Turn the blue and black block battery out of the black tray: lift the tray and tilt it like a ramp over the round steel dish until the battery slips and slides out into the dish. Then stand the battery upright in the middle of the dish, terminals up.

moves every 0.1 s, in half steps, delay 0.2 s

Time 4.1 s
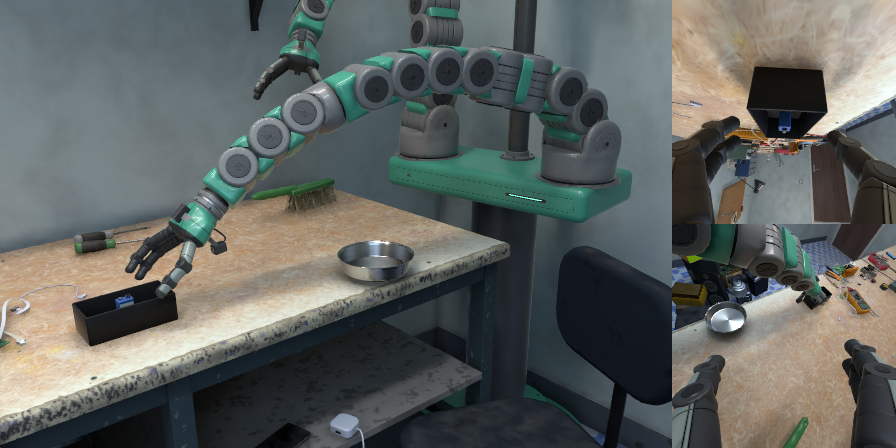C518 R476546607484569429403476499126t500425646i512574647m488574647e516466702 L418608500440565454561500421092t500555646i512446646m488446646e513540558

L471530479t500502500i500499500m500499500
L477522485t500503500i500498500m500498500
L488514490t500501500
hold
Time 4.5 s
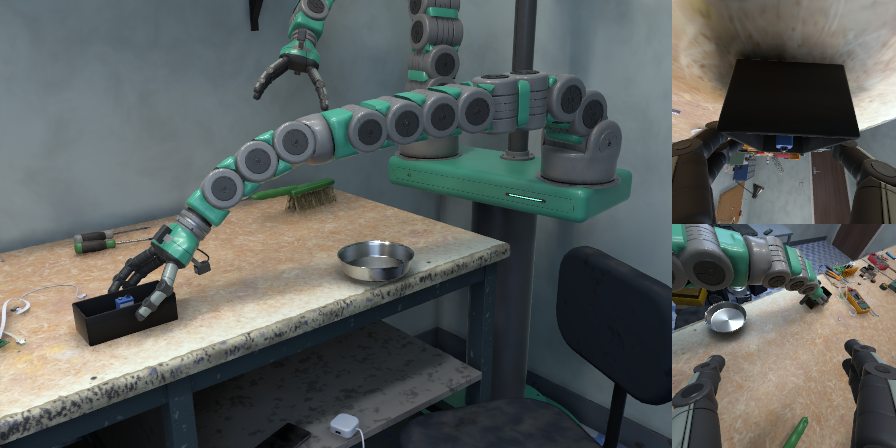C518 R476546607484569429403476499126t500425646i512574647m488574647e516466702 L412615496440565454561500421090t500554646i512447647m488447647e511559553

L497498499
hold
L500500500
Lt500497500i500502500m500502500
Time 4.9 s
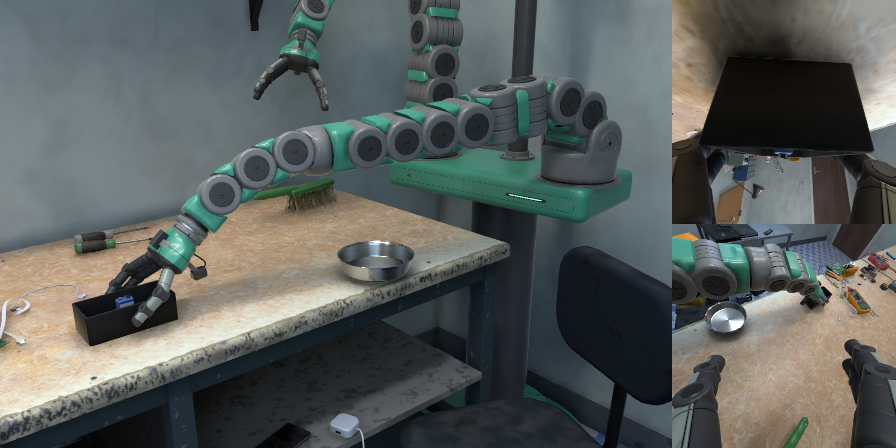C518 R476546607484569429403476499126t500425646i512574647m488574647e516466702 L411616495439565454561500421090t500554646i512447647m488447647e511562553

Lt500494500i500504500m500504500
Li500504500m500504500
Lt500497500i500505500m500505500
Li500505500m500505500
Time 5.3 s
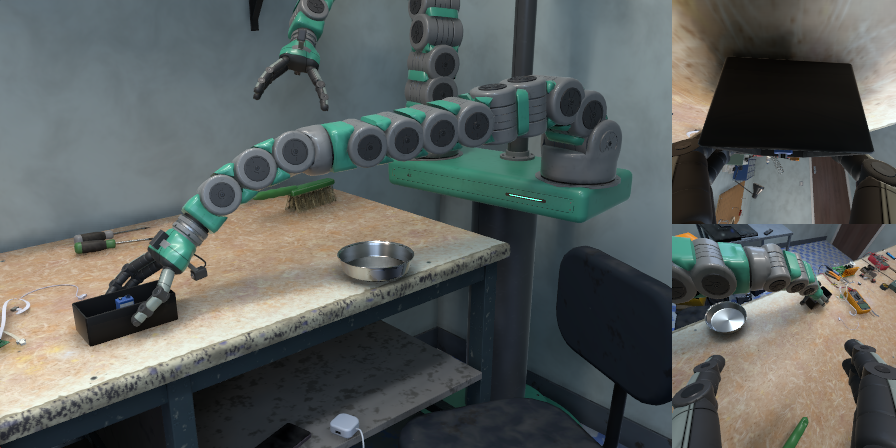C518 R476546607484569429403476499126t500425646i512574647m488574647e516466702 L411616495439564454561500421083t500549646i512450647m488450647e511561553

Li500505500m500505500
Lt500498500i500505500m500505500
Lt500497500i500505500m500505500
Lt500497500i500505500m500505500
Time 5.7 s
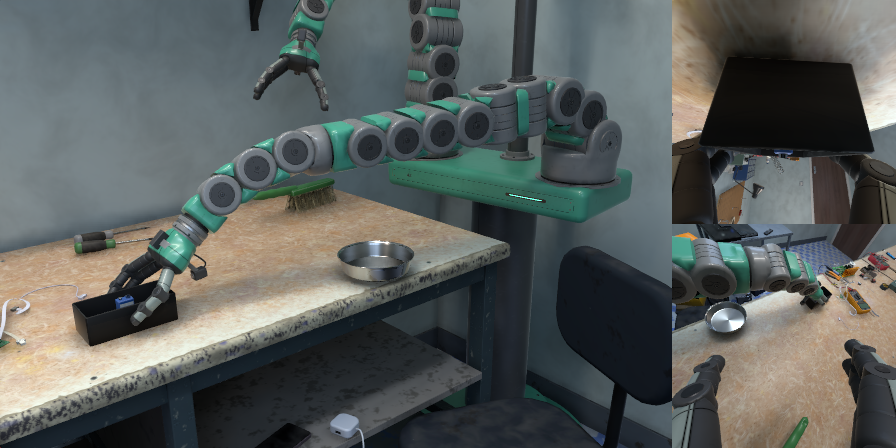C518 R476546607484569429403476499126t500425646i512574647m488574647e516466702 L411616496439564454561500421076t500548646i512455647m488455647e511561553

Lt500497500i500505500m500505500
Lt500498500i500502500m500502500
Lt500490499i500507499m500507499
Lt500483498i500512499m500512499
Lt500481498i500513499m500513499
Lt500480497i500515498m500515498
Li500516498m500516498
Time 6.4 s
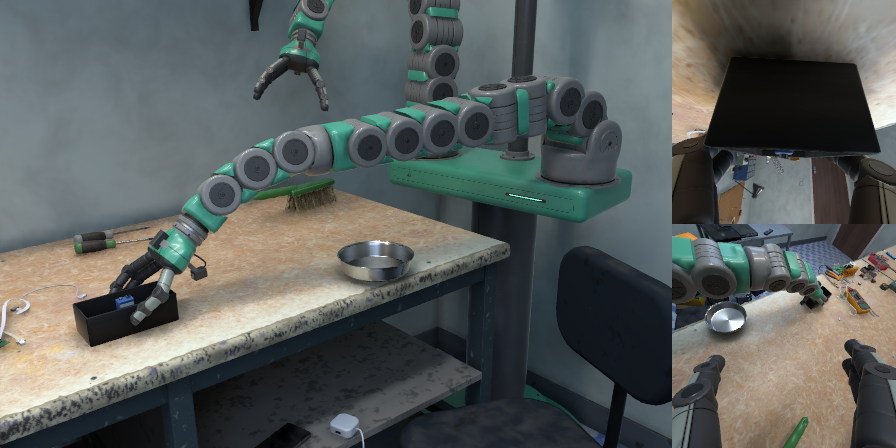C518 R476546607484569429403476499126t500425646i512574647m488574647e516466702 L411616495439564454561500421070t500545645i512459647m488459647e511561553

hold
Lt500481498
hold
L500498500
L500478500
L500454500
L503428501500498500500
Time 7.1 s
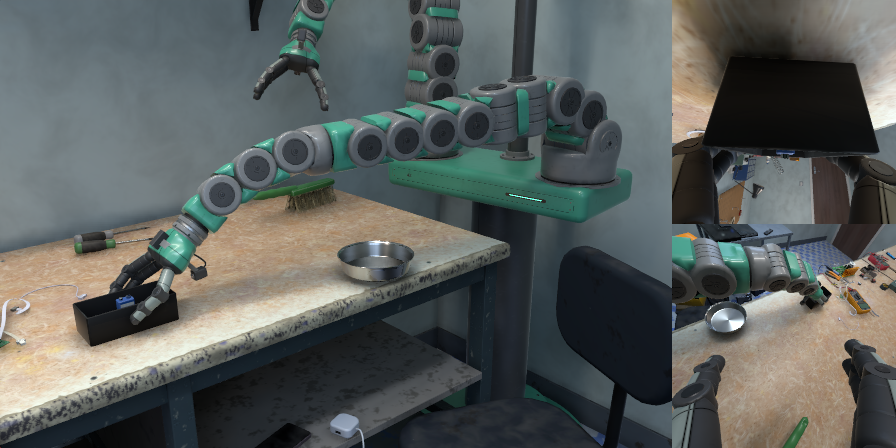C518 R476546607484569429403476499126t500425646i512574647m488574647e516466702 L411614495439565454561500421069t500545645i512459647m488459647e511560553

L507412505500494500500
L519414515500486500500
L532434524500480500500e510406533
L543442532500476500500e515414539
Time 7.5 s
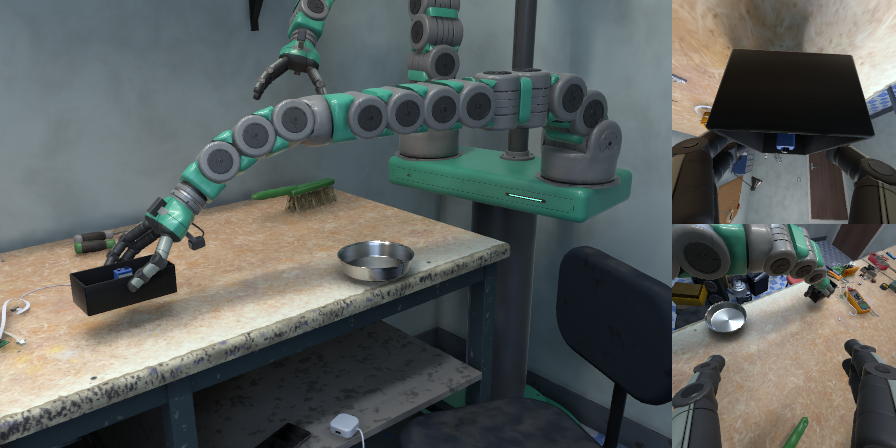C518 R476546607484569429403476499126t500425646i512574647m488574647e516466702 L413598497441564451565500424069t500545645i512459647m488459647e511542556

L564460539501466497500e515420557
R500500500 L578476553501458497500
L587490557501454497500
R500500500 L589500558503452496500
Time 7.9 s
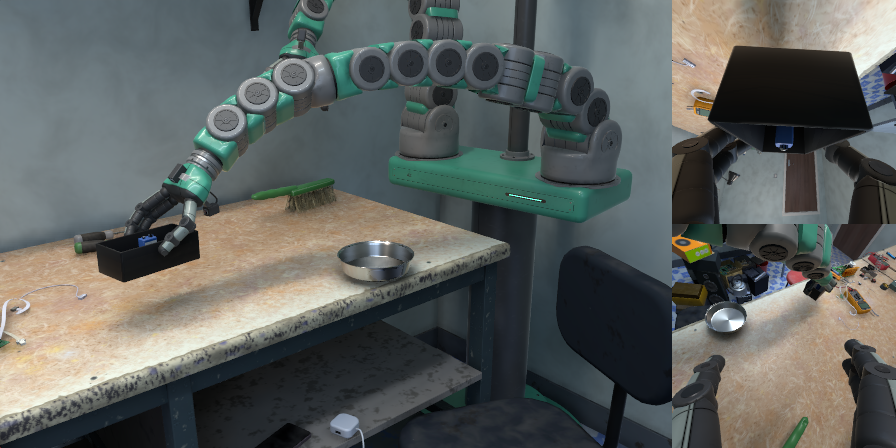C518 R476546607484569429403476499126t500425646i512574647m488574647e516466702 L426588505454564438580501441069t500545645i512459647m488459647e515524568

L587498557505452497500
L585504554513454494500
L573498548521460492500
L565500541530464492500
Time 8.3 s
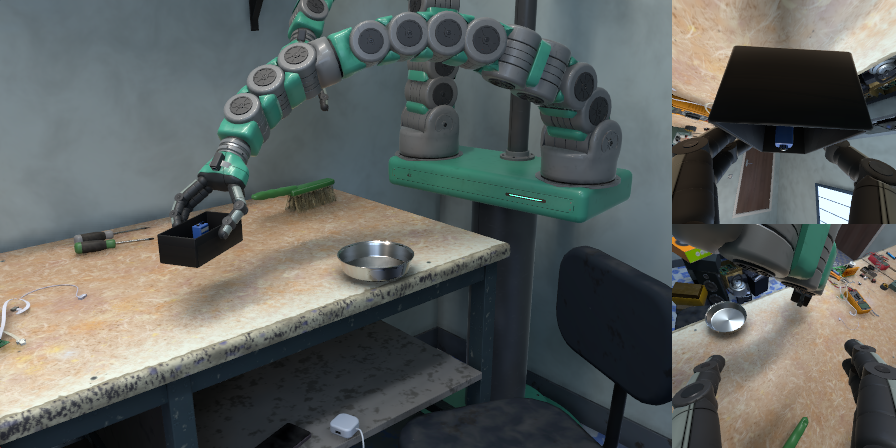C518 R476546607484569429403476499126t500425646i512574647m488574647e516466702 L446588517477567429595501470069t500545645i512459647m488459647e517516583

L562502538534466492500
L561502541535466494500
L560500539534466496500
L563500538535466498500
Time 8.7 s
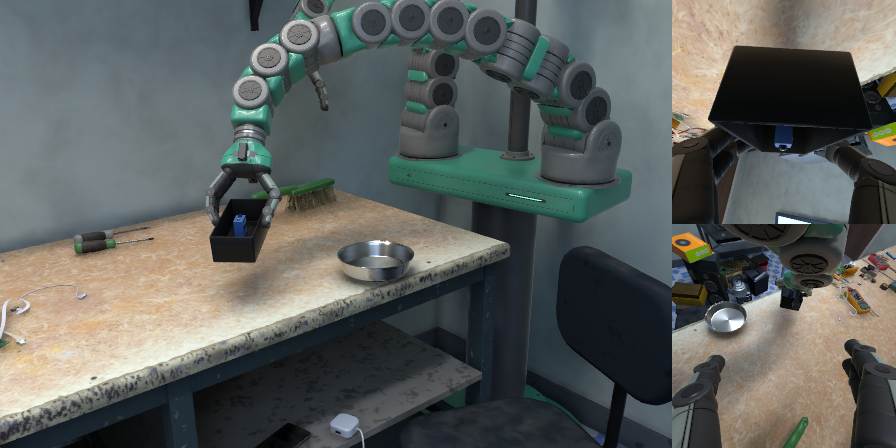C518 R476546607484569429403476499126t500425646i512574647m488574647e516466702 L460588526496582443600501495069t500545645i512459647m488459647e518507584

L562498538535466503500
L564500539536466504500
L567504540536466504500
L566500538535466507500
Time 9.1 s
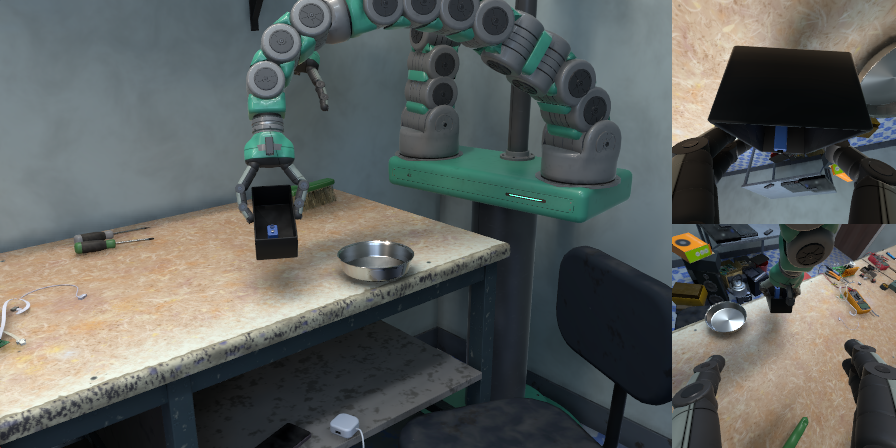C518 R476546607484569429403476499126t500425646i512574647m488574647e516466702 L474589535505594465598501520069t500545645i512459647m488459647e524497579

L568500538536466509500
L569502539535468512500
L569500539534468514500
L569502539532470515500
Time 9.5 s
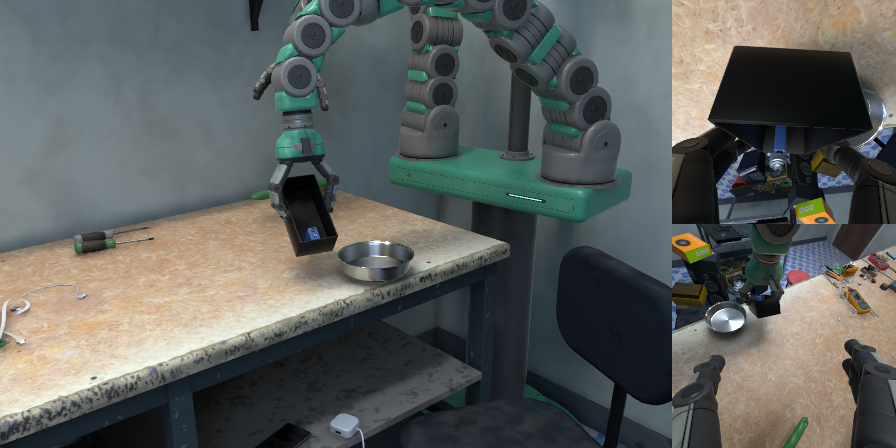C518 R476546607484569429403476499126t500425646i512574647m488574647e516466702 L488589544503600491590501543069t500545645i512459647m488459647e536487571

L569500539529474517500
L566502538524482513500
L555498533515490508500
L542500526509496504500
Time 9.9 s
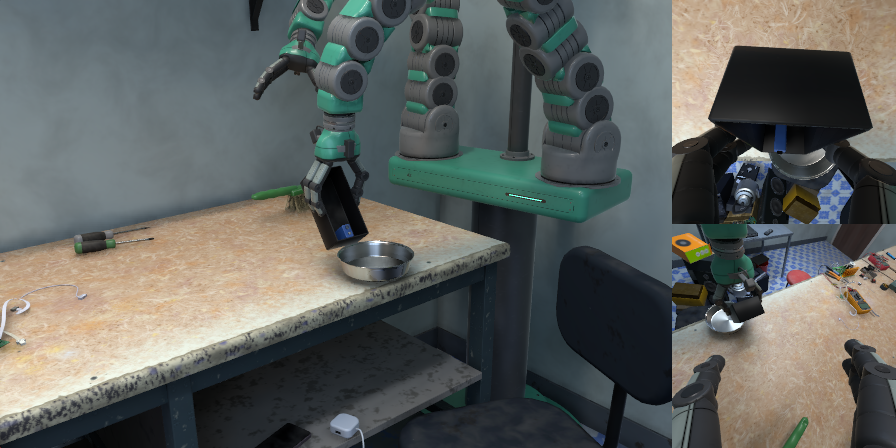C518 R476546607484569429403477499126t500425646i512574647m488574647e516466702 L503589553491599510581501559069t500545645i512459647m488459647e555480563

L522498513
L506498504
hold
hold
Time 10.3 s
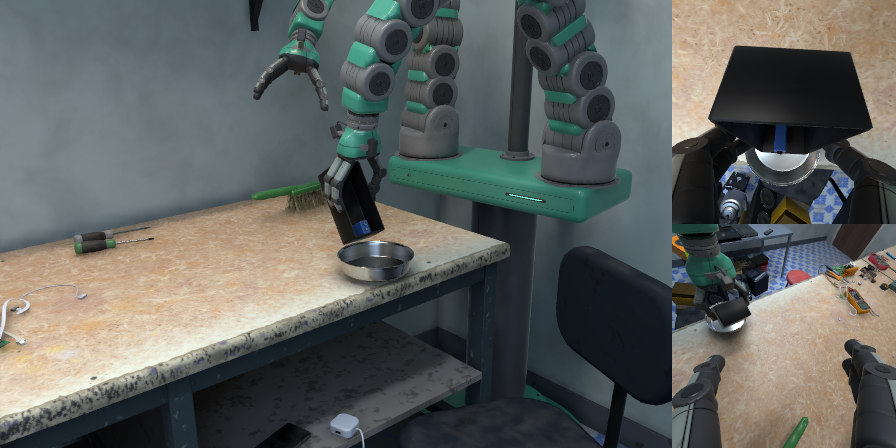C518 R476546607484569429403476499126t500425646i512574647m488574647e516466702 L508589556488598514580501561069t500545645i512459647m488459647e561478562

L504498491509500504500
L510498484517498512500
L515500477522498518500
L519504475526500521500
